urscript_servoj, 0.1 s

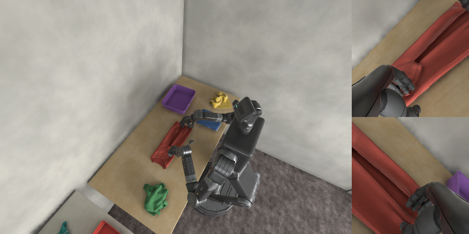R joints 14 24 -31 114 13 -81 29, 419 -140 45, -6 0 -100, 99 15 -6, 30, tips 15 24 124, 21 69 125, 4 70 125, -12 70 122, -28 72 109. L joints 8 27 -35 125 8 -85 36, 359 130 50, -6 1 -100, -99 15 6, 30, tips 15 -24 125, 21 -69 125, 4 -70 125, -12 -69 121, -27 -72 110. Torso joints 346. Base. Camera 39 674 1383, 30 -52 -80, -86 -51 0
servoj([0.2416, 0.4110, -0.5391, 1.9841, 0.2188, -1.4173, 0.5014]) # right
rq_move(174) # right
set_thumb([0.015, 0.024, 0.124]) # right
set_index([0.021, 0.069, 0.125]) # right
set_middle([0.004, 0.070, 0.125]) # right
set_ring([-0.012, 0.070, 0.122]) # right
set_little([-0.028, 0.072, 0.109]) # right
servoj([0.1400, 0.4744, -0.6152, 2.1730, 0.1431, -1.4813, 0.6220]) # left
rq_move(174) # left
set_thumb([0.015, -0.024, 0.125]) # left
set_index([0.021, -0.069, 0.125]) # left
set_middle([0.004, -0.070, 0.125]) # left
set_ring([-0.012, -0.069, 0.121]) # left
set_little([-0.027, -0.072, 0.110]) # left
set_torso([0.346])
set_base([0.000, 0.000, 0.0000])

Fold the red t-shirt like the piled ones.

servoj([0.2310, 0.4394, -0.5572, 2.0597, 0.2510, -1.3934, 0.4500]) # right
set_index([0.021, 0.070, 0.125]) # right
set_little([-0.027, 0.072, 0.109]) # right
servoj([0.1246, 0.5678, -0.5744, 2.2331, 0.2413, -1.4003, 0.5479]) # left
set_middle([0.004, -0.071, 0.125]) # left
